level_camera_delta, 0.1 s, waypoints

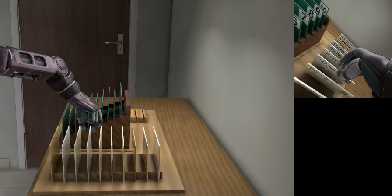R -159 372 1000, 0 100 0, 100 0 9, 13, tips 12 26 105, 20 52 106, 5 52 106, -8 34 55, -17 33 50. Base. Camera 521, 1 26 96, 100 -4 0

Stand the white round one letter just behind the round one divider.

R500512498t500500500i500500500m500500500r500500500l500500500 B500501500
